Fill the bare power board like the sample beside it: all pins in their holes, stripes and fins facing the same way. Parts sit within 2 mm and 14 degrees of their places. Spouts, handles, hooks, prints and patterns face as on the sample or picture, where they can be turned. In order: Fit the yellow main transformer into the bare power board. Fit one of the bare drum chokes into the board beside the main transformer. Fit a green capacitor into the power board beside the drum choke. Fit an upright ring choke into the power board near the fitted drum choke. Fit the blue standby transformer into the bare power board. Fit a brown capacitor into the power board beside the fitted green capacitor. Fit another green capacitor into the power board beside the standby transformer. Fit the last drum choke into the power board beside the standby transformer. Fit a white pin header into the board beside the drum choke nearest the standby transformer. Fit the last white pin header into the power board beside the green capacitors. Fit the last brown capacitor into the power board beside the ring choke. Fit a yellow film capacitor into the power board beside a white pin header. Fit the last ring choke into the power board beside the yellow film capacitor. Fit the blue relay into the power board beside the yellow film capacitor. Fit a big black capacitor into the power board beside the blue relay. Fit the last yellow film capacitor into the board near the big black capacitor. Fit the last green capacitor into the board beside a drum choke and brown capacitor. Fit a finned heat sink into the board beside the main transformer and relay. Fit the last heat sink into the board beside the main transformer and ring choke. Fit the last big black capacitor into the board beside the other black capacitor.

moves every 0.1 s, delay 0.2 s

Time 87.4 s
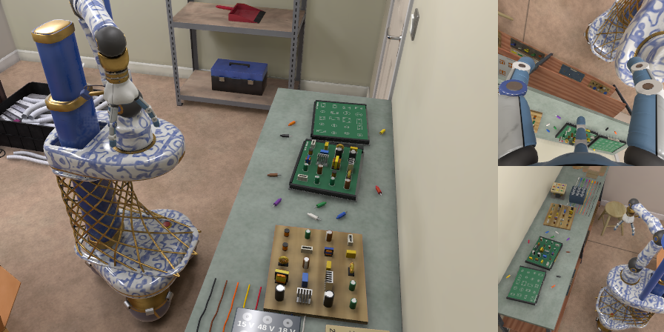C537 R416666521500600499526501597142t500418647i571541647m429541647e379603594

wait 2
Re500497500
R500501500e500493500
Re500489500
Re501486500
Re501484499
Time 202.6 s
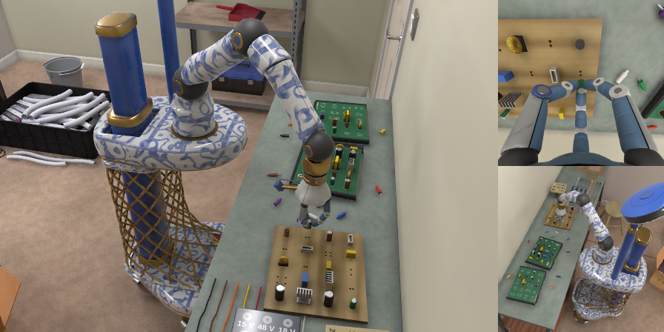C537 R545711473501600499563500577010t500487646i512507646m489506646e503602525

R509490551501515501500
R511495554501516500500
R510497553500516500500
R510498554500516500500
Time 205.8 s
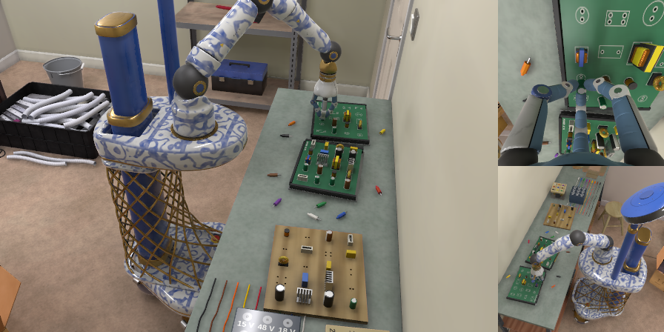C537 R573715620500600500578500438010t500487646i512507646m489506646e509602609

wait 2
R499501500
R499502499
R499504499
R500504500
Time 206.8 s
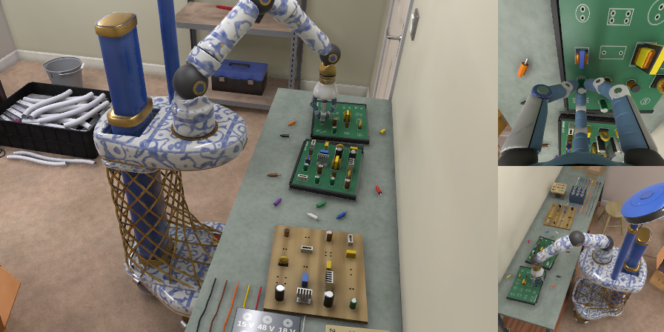C537 R573717620500600500578500438010t500487646i512507646m489506646e510603609

R500505500
R499505500
hold
R500500500
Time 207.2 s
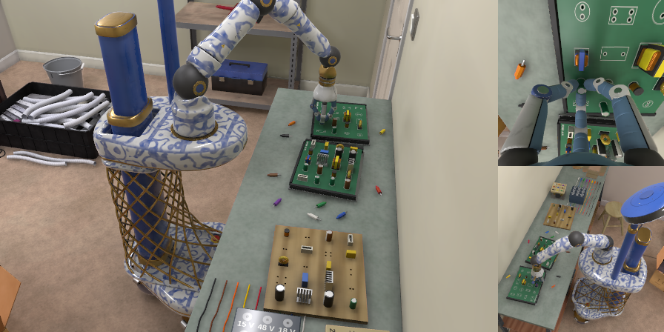C537 R573719620500600500578500438010t500487646i512507646m489506646e511604609

hold
R500500500
hold
hold
hold
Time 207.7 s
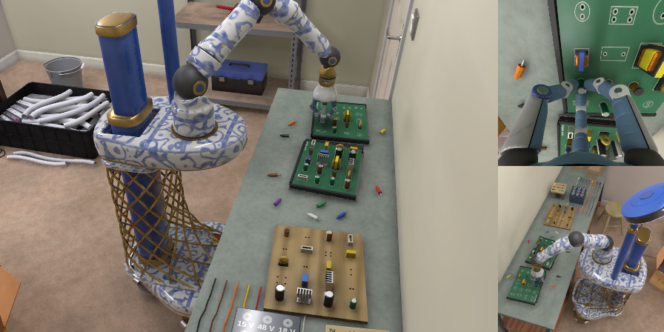C537 R573719620500600500578500438010t500487646i512507646m489506646e511604609

Rt500505498i493495497m508496496
Rt500502500i497498499m503498499
Rt500499500i500501500m499500500
Ri501501500m499501500
Rt500498499i501501499m498501499
Rt500498500i502501500m498501500
Rt500497500i502501500m498501500
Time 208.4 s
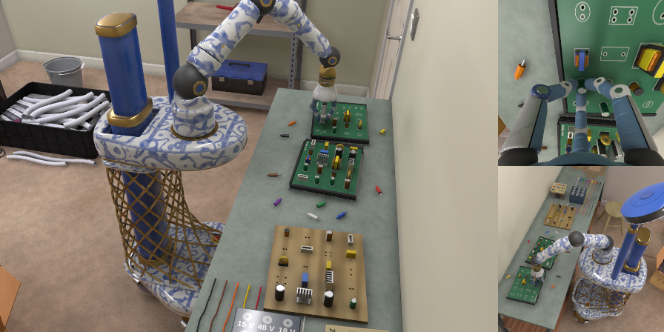C537 R573719620500600500578500438014t500486646i514508647m488507647e511604609

Rm497502500
hold
Rt500499500
hold
hold
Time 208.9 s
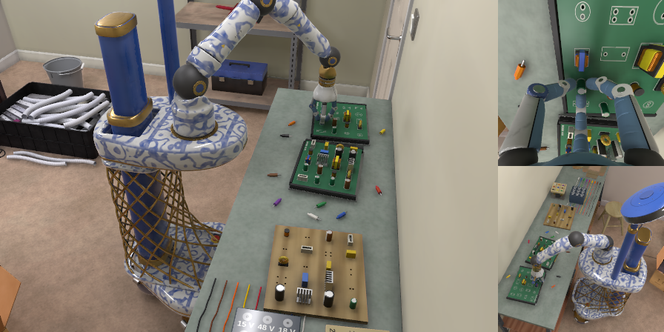C537 R573719620500600500578500438019t500483646i516509646m485509646e511604609

R500496500
R499491500
R499484500
R499479497500501500500t500498500i501501500m499500500
R496478485500503499500
